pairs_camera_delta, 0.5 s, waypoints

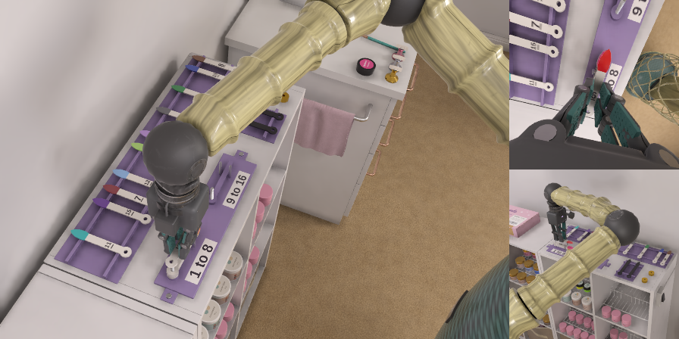R -124 118 893, -8 61 79, 93 33 -16, 13. Camera 862, 9 -60 -79

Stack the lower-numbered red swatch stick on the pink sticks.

position x=+0 y=+6 z=+8 grip=-13
